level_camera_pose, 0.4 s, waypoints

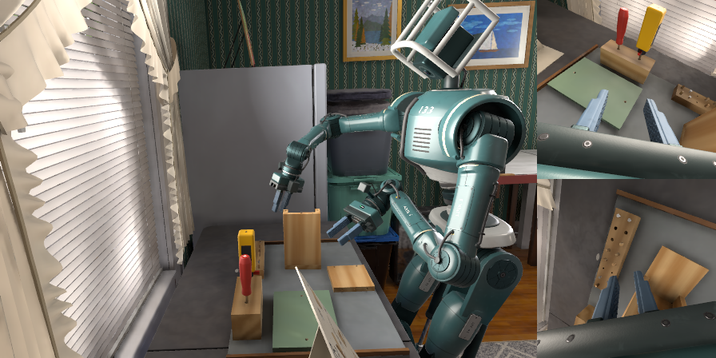R 18 414 1285, -34 94 -2, 78 29 55, 22. L 173 416 1015, -81 50 -30, -35 0 94, 52. Base. Camera 1351, -1 23 97, 100 4 0
R505603571466594498578529555022 L543604504419550470465500594052 B500500500

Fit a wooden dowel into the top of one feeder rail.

R494620574460592499536516592022
